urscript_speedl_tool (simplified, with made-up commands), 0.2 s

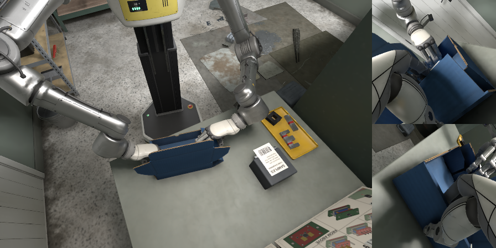R -151 739 245, 16 93 -34, 90 0 44, 3, tips 17 40 134, 21 60 135, 6 58 135, -12 55 131. L 67 700 311, -29 90 -33, 91 36 20, 90, tips 10 1 135, 24 -103 137, 6 -108 136, -11 -105 131. Base. Camera 766, -3 86 51, 100 3 0

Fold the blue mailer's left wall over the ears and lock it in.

right: speedl(in_tool([0.000, 0.000, 0.000, 0.00, 0.00, 0.00]), a=5)
right: rq_move(255)
right: set_thumb([0.000, 0.000, 0.000])
right: set_index([0.000, 0.000, 0.000])
right: set_middle([0.000, 0.000, 0.000])
right: set_ring([0.002, 0.008, 0.006])
left: speedl(in_tool([-0.010, -0.029, -0.021, 0.19, 0.01, -0.06]), a=5)
left: rq_move(118)
left: set_thumb([0.002, -0.078, -0.009])
left: set_index([-0.005, 0.048, 0.001])
left: set_middle([0.000, 0.028, -0.004])
left: set_ring([0.000, 0.000, 0.000])
set_base([0.000, 0.000, 0.00])
